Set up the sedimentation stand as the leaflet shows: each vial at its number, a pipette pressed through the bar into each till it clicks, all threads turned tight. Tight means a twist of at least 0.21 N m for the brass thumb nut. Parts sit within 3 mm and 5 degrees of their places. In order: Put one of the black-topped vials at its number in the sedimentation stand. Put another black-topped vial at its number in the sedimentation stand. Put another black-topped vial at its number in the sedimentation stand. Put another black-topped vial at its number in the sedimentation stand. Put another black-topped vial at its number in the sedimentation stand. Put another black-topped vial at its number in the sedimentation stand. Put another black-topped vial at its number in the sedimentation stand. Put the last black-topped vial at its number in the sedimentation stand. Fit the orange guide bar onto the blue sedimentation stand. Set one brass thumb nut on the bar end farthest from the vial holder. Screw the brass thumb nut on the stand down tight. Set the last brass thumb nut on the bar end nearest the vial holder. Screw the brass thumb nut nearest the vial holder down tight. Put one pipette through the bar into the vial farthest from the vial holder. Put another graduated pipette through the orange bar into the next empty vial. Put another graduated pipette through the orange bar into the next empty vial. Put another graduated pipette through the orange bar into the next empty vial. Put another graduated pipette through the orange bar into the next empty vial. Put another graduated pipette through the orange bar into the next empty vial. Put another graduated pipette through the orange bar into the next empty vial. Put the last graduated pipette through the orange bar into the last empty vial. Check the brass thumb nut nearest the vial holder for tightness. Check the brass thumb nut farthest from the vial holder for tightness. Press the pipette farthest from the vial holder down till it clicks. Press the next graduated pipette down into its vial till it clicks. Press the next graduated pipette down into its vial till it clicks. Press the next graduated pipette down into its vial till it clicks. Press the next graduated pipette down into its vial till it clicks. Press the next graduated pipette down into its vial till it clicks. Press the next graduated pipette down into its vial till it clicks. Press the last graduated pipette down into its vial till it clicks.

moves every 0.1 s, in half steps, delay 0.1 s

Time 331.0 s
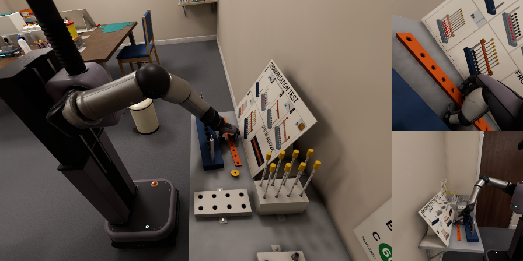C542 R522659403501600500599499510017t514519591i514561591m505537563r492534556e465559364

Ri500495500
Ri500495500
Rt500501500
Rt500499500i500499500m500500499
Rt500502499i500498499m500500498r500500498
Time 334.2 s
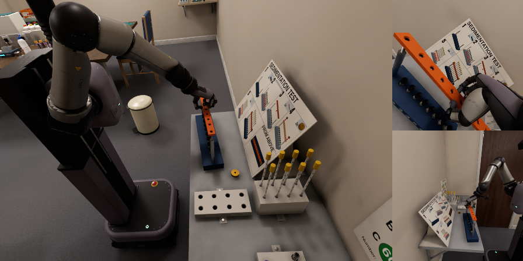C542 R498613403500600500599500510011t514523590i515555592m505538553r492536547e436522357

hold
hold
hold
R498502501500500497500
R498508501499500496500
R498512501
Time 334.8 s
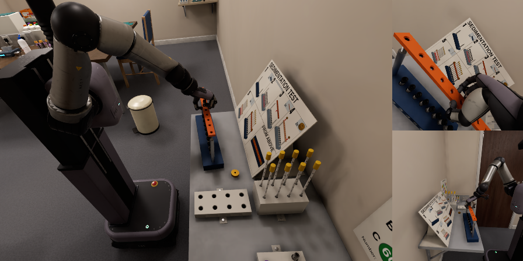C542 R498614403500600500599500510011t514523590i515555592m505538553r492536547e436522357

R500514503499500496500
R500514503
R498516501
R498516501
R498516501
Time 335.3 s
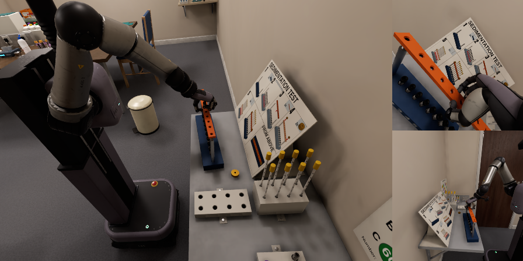C542 R498617403502600499599498510011t514523590i515555592m505538553r492536547e437523360

R498514501
R498514501
R498514501
R500516500
R500514500
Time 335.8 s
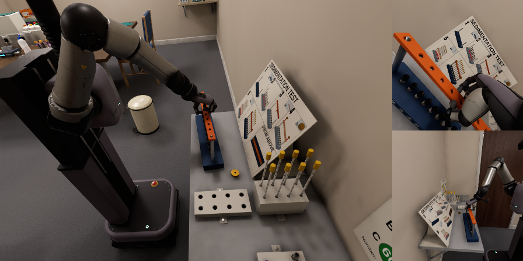C542 R498620403502600499599498510011t514523590i515555592m505538553r492536547e439524360

R500510500
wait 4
Rt500502499i500497499
Rt500499500i500500501
Rt500498500i500502500
R498502501t500496500i500503500
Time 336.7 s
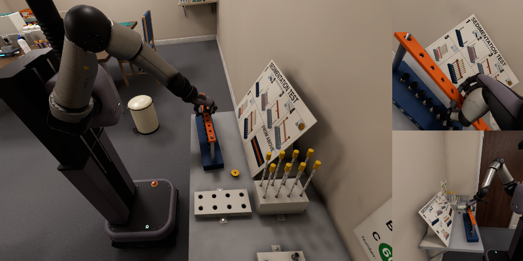C542 R498621403502600499599498510012t514523590i514556592m505538553r492536547e440524361

Rt500496500i500504499
Rt499495500i499506499m500499503r500499502
Ri499504500m500500505r500498505
Rm500500505r500498506
Rm500500505r500499505
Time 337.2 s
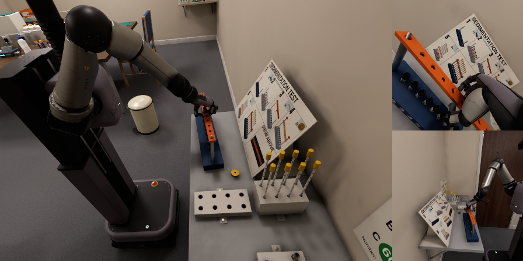C542 R498622403502600499599498510021t513517590i514562591m505537556r492534550e440524361

Rm500500504r500500504
R498488501m500499504r500500503
R498472501
R500450494
R504428483
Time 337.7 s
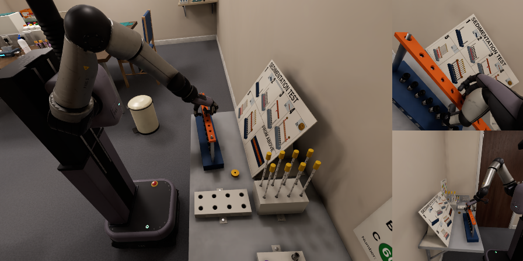C542 R498620403502600499599498510021t513516590i514563592m505536562r492534555e438523360

R499438480
R487468485
R486500502
R496516517
R505516522
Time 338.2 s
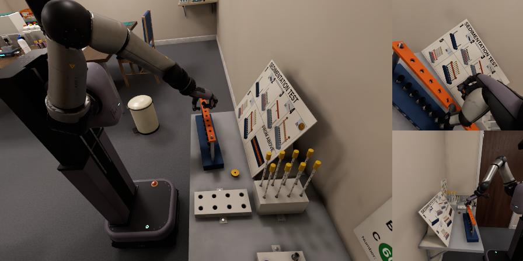C542 R497612401502600499599498510021t513516590i514563592m505536562r492534555e433520358

R509510516
R505504509
hold
hold
hold
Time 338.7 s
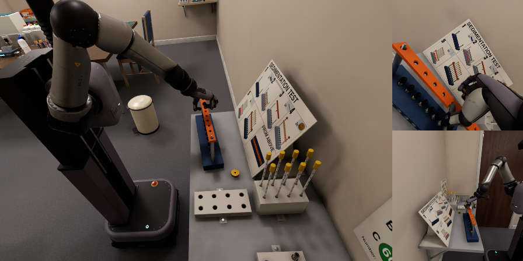C542 R498614403502600499599498510021t513516590i514563592m505536562r492534555e435521360

Rt500499502i500501502m500500501
Rt501495508i500507509m499501512
Rt501486513i501517513m499510529
Rt500478512i505523510m499535540
Rt500480506i505516504m501546531
Rt499486500m501539515
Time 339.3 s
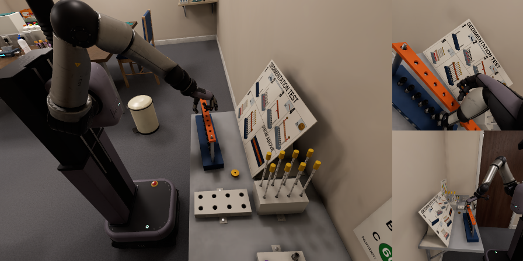C542 R498614403502600499599498510057t514499604i516584605m504554598r492534555e435521360

Ri503503499m501526502
Rt499497499
hold
hold
hold
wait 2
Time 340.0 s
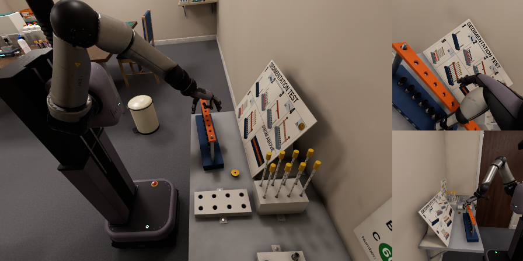C542 R498614403502600499599498510081t513490603i520589604m505589605r492534555e435521360

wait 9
Rt500510501i500489501m500492500
Ri500485501m500487500
Rt500509501m500487500
Rt500507500m500494500
Rt500504500i500499500m500499500
Rt500508500i500497500m500498500r500500499
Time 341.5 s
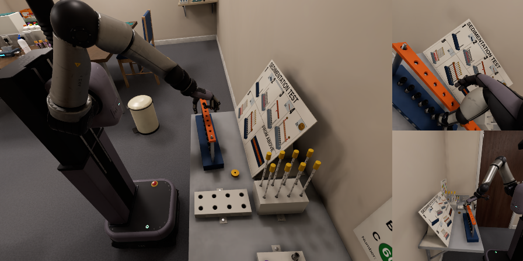C542 R498614403502600499599498510061t513501604i520574605m505576605r492534555e435521360

R506494498i500494500m500494500r500500501
R518484487t500506500m500489500
R538474470500496500500t500506500i500495500m500495500r500500501
R565466449500488500500t500505500i500496500m500495500
R586472431500478500500t500503500i500498500m500499500e531540407
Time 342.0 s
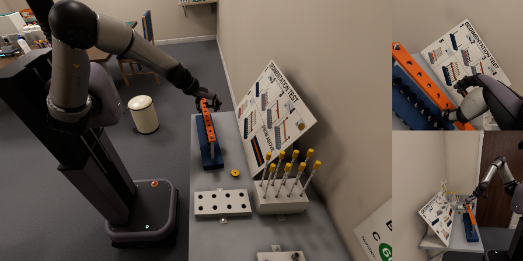C542 R502611400502600499599498512044t513511604i520567605m505568605r492534556e436522356

R601498421500468500500t500506500i500497500m500497500r500500498e550566393
R601530413501460502500t499500500i500500501m501500500r500500499
R592558405498456501500t500504500i500497500m500498500
R572576396498452501500t500499500i501500500m500499500r500500501
R545586387498452501500i500500499
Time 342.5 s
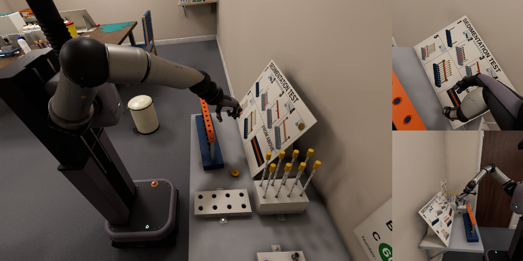C542 R520616384501600500594499535038t513514604i520564605m505565605r492534555e446538335

R521594384500452500500i500501500
R501604388499454498500
R492612399499458498500
R487616414499466498500
R487610430499476498500
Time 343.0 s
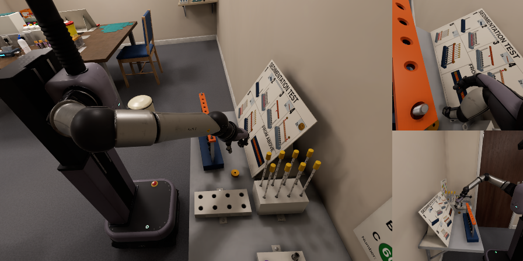C542 R522636364500600501580500560040t513513604i520565605m505565605r492534556e446561315

R491590447
R494564463
R497536481
hold
R499506498
